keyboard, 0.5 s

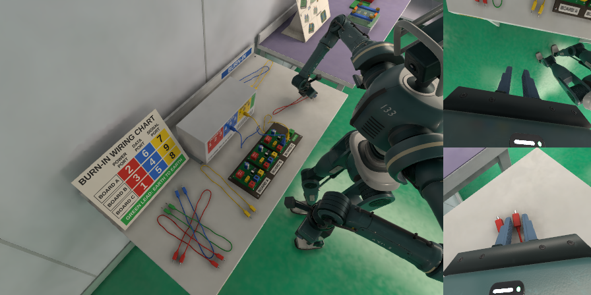R 538 1037 1095, 62 71 32, 46 0 -89, 22. L 248 765 227, -7 100 5, 65 1 76, 22. Base. Camera 1055, 1 82 57, 100 -1 0

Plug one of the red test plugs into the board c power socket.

R> r4 x22
